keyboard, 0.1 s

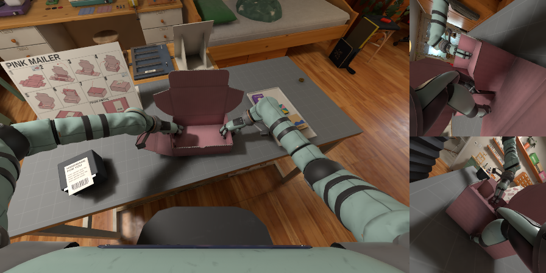R 102 612 398, -17 99 -1, -98 -17 -7, 4, tips 13 35 103, 18 51 105, 3 52 104. L -135 587 404, -2 91 41, -99 2 -10, 33, tips 13 -16 105, 18 -62 105, 3 -62 105. Base. Head 0 55. Camera 626, 0 84 55, 100 0 0

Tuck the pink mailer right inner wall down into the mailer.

R> x4 L> a1 r15 s5
